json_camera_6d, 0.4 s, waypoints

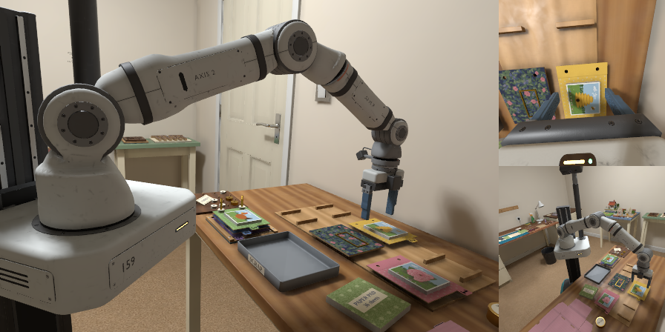R 354 127 881, -4 97 22, 88 -7 48, 88. Base. Camera 363, 4 -98 -22
{"arm": {"position": [0.354, 0.127, 0.881], "rotation": [-0.480, -0.216, 0.850, 0.876, -0.069, 0.477], "gripper": 0.088}, "base": [0.000, 0.000, 0.000]}

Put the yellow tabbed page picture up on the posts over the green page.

{"arm": {"position": [0.355, 0.157, 0.890], "rotation": [-0.479, -0.216, 0.851, 0.876, -0.069, 0.477], "gripper": 0.088}, "base": [0.000, 0.000, 0.000]}
